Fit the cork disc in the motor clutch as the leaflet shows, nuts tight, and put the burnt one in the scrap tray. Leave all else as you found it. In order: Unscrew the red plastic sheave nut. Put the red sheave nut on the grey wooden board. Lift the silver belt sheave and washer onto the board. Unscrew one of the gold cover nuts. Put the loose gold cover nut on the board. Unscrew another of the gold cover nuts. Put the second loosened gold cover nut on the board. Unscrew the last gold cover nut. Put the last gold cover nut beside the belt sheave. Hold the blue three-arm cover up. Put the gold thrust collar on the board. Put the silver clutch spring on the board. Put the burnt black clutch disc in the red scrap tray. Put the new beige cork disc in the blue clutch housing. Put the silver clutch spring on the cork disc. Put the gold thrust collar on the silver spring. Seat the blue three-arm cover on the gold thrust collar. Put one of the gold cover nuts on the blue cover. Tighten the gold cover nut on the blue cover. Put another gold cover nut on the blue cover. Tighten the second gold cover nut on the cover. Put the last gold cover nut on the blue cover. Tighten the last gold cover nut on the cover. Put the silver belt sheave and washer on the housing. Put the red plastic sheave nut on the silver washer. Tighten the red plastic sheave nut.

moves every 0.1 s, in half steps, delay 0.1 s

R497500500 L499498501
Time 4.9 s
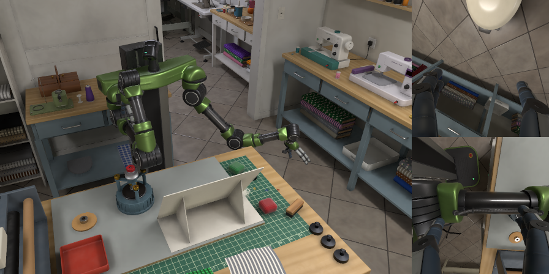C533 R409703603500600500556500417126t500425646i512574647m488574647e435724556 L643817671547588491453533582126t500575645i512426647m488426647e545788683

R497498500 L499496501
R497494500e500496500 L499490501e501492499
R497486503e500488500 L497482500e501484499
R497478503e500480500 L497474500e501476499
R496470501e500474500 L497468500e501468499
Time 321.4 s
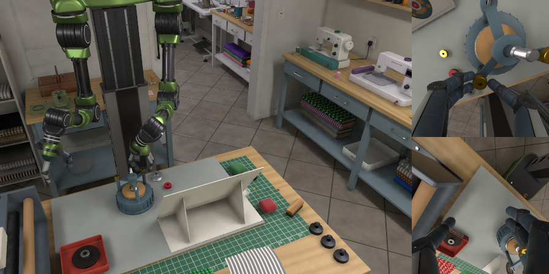C533 R347724526500600501538499592090t500446646i512553646m488553647e355705620 L428741553501600500400501499023t500522645i512482646m488481646e452698639

L500498500497368500500t500498501i500503500m500504500
L500498500497368500500t500497501
L501498499497374500500t500496500
L500496500494412500500t500499500i500501500m500501500
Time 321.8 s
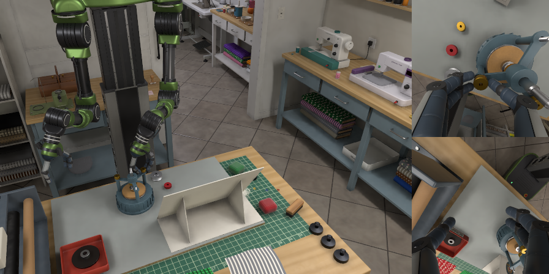C533 R347724526500600501538499592090t500446646i512553646m488553647e355705620 L429741553501600502432502427022t500522645i512482646m488483647e452702649

L500498500494464500500t500497499i500501500m500501500
L500498503497534500500t500493498i500504499m500505498
L500498503500588500500t500495498i500503499m500504498
L500498503500620500500i500503499m500504499
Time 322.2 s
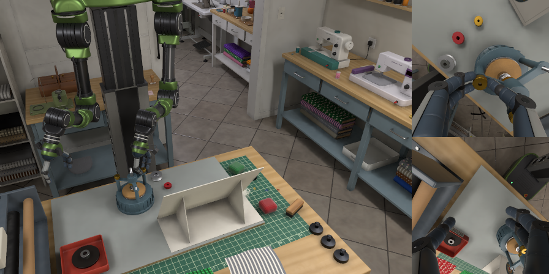C533 R347724526500600501538499592090t500446646i512553646m488553647e355705620 L429741553500600500457500410018t500519645i512484646m488484646e451702652

L500498503500630500500t500494498i500504499
L500498503499634501500t500493498i500505499m500504499
L500498506500634503500t500492497i500505498m500506498
L500498506501634501500t500491497i500506498m500507498
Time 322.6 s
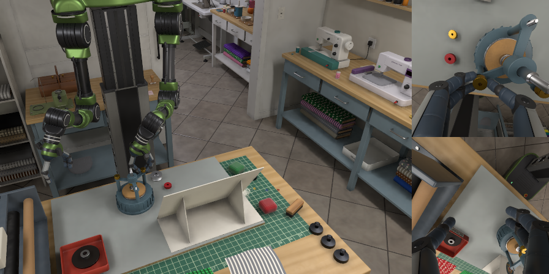C533 R347724526500600501538499592090t500446646i512553646m488553647e355705620 L428741553501600500406501465017t500519645i512485646m488485646e452700644

L500498506501626501500t500493498i500505498m500505498
L501496504501586501500t500498500i500502500m500502500
L501496504501532501500t500501500i500499500m500499500
L500498503503464500500t500503500i500498500m500498500
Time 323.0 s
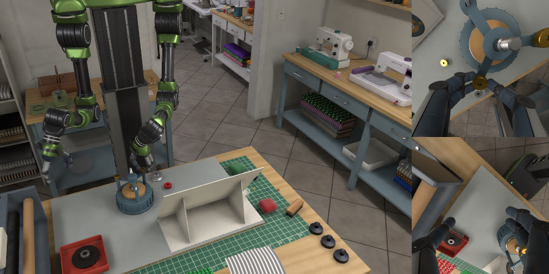C533 R347724526500600501538499592090t500446646i512553646m488553647e355705620 L428741553500600499407501538017t500518645i512484646m488485646e452695633

L500498503500412500500t500504500i500497500m500497500
L501498501500380500500t500504500i500497500m500497500
L501498501499370501500t500501500m500497500
L500498500499368501500i500497500m500496500
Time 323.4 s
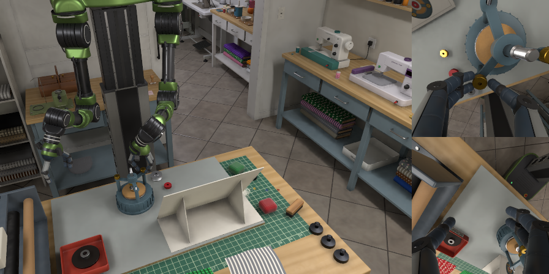C533 R347724526500600501538499592090t500446646i512553646m488553647e355705620 L428741553501600501400501499024t500522645i512481646m488482647e452698639

L500498500497368500500t500497501i500504500m500504500
L500498500497368500500t500497501
L501498499497374500500t500496500
L500498500494412500500t500499500i500500499m500501500
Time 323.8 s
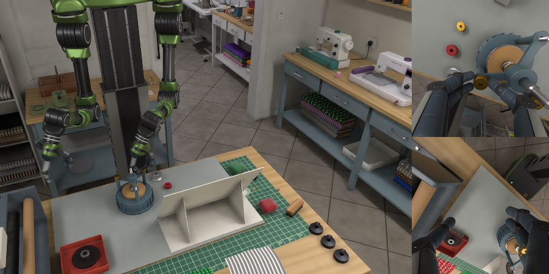C533 R347724526500600501538499592090t500446646i512553646m488553647e355705620 L429741553501600502432502427021t500521646i512483646m488483647e452702649

L500498500494464500500t500495498i500502499m500502499
L500498503497534500500t500491497i500506498m500506498
L500498503500588500500t500489496i500508498m500508497
L500498503500620500500
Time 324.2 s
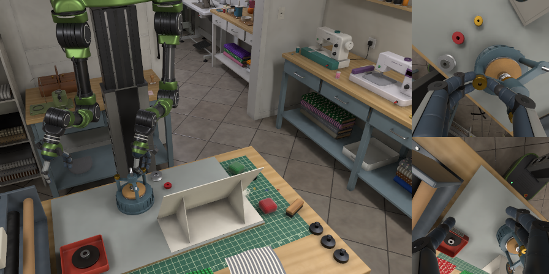C533 R347724526500600501538499592090t500446646i512553646m488553647e355705620 L428741553500600500457500410017t500518645i512484646m488484646e451702652

L500498503500630500500t500489496i500508497m500508497
L501498504499634501500
L500496506500634503500
L500496506501634501500
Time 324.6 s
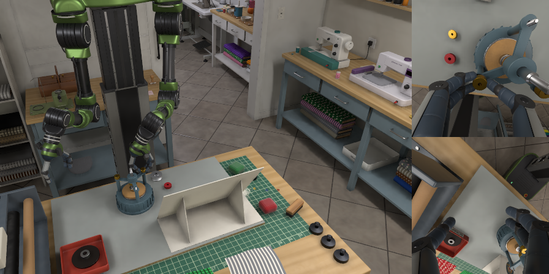C533 R347724526500600501538499592090t500446646i512553646m488553647e355705620 L428741553502600500406501465016t500518645i512485646m488485646e452700644

L501496504501626501500t500492497i500506498m500506498
L501496504503586503500t500497499i500502499m500502499
L501496504501532501500t500501500i500499500m500499500
L500498503500464500500t500502500i500498500m500498500
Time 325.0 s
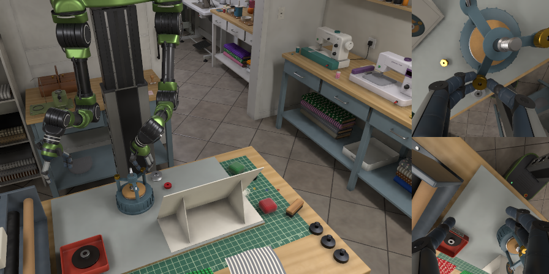C533 R347724526500600501538499592090t500446646i512553646m488553647e355705620 L428741553500600499407501538016t500518645i512484646m488485646e452695633

L500498503500412500500t500504500i500497500m500497500
L501498501500382500500t500504500i500497500m500497500
L501498501500370500500t500502500
L501498501499368501500t500501500i500497500m500496500
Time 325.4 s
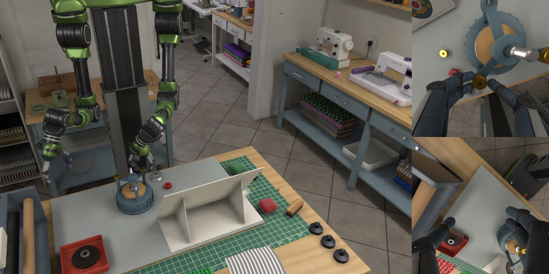C533 R347724526500600501538499592090t500446646i512553646m488553647e355705620 L428741553501600500400501499023t500522645i512481646m488482646e452698639

L500498500497368500500t500497500i500503500m500504500
L500498500497368500500
L500498500497376500500t500496500
L500498500496414501500t500501500i500504500m500503500
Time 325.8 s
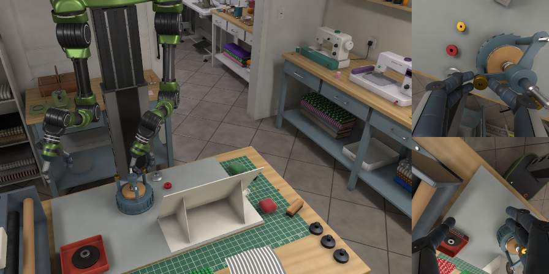C533 R347724526500600501538499592090t500446646i512553646m488553647e355705620 L429741553501600502433502426022t500521645i512482646m488483646e452702649

Lt500497499i500501500m500502499
L501498501497486500500t500493498i500504499m500505498
Li500504498m500506497
L501498501499500499500t500494498i500504498m500506498
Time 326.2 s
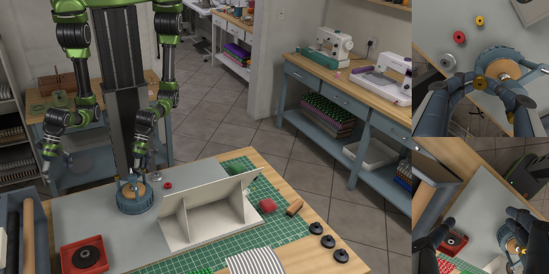C533 R347724526500600501538499592090t500446646i512553646m488553647e355705620 L429741553500600500465500406018t500519645i512484646m488484646e451702653

Lt500493498i500505498m500508498
L500498503499508499500t500494498m500507498
L500498503500546500500i500504499
L501500504501590499500
